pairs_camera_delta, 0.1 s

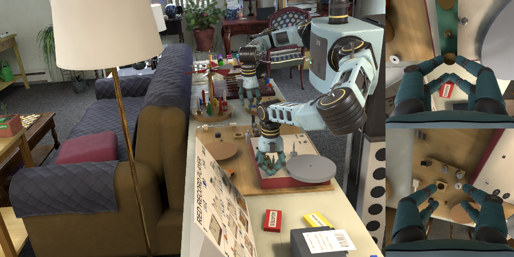R 252 -107 1591, 10 90 42, 33 37 -87, 45, tips 18 -30 131, 19 31 131, -19 30 131, -19 -31 131. L 271 142 1252, 10 90 42, 99 -6 -11, 17, tips 19 16 130, 19 -17 130, -19 -6 127, -19 6 127. Base. Camera 772, -10 -90 -42

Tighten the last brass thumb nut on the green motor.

R: position x=+0 y=+0 z=+0 grip=-1 thumb thumb_x=+0 thumb_y=+0 thumb_z=+0 index index_x=+0 index_y=+0 index_z=+0 middle middle_x=+0 middle_y=+0 middle_z=+0 ring ring_x=+0 ring_y=+0 ring_z=+0 | L: position x=-3 y=+1 z=+0 rotation rx=+0.8 ry=+8.4 rz=+3.9 grip=-15 thumb thumb_x=+0 thumb_y=-10 thumb_z=-4 index index_x=+0 index_y=+17 index_z=-7 middle middle_x=+0 middle_y=+8 middle_z=-4 ring ring_x=+0 ring_y=-6 ring_z=-3 | base forward=+0 left=+0 turn_left=+0.0
